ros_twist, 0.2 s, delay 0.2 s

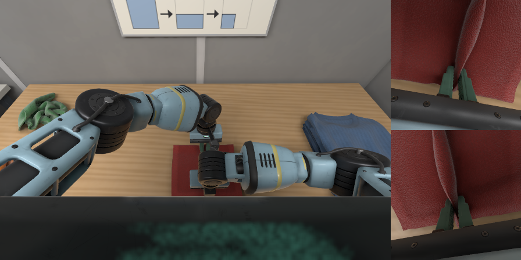R 323 -38 820, 16 2 -99, 3 -100 -1, 10. L 462 -37 820, -15 -1 -99, -4 100 0, 11. Base. Head 0 52. Camera 87 0 1434, 62 0 -79, 0 -100 0

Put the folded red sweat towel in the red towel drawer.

right_twist: {linear: {x: 0.003, y: 0.004, z: 0.056}, angular: {x: 0.00, y: 0.00, z: 0.00}}
right_gripper: {position: 0.005}
left_twist: {linear: {x: 0.003, y: 0.000, z: 0.054}, angular: {x: 0.00, y: 0.00, z: 0.00}}
left_gripper: {position: 0.005}
cmd_vel: {linear: {x: 0.000, y: 0.000}, angular: {z: 0.00}}
head: {pan: 0.00, tilt: 0.00}
